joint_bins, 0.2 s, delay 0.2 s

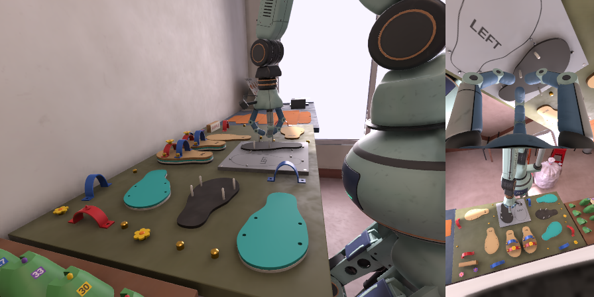R joints 26 15 139 6 16 42, 268 -154 66, 2 -5 -100, 28 -96 5, 19, tips 0 -17 133, 16 9 133, -15 9 132. Torso joints 261. Base. Camera 161 571 254, 33 -90 -29, -94 -32 -8

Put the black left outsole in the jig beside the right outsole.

96 129 128 113 128 144 33 128 128 128 128 128 128 128 128 128 128 128 128 128
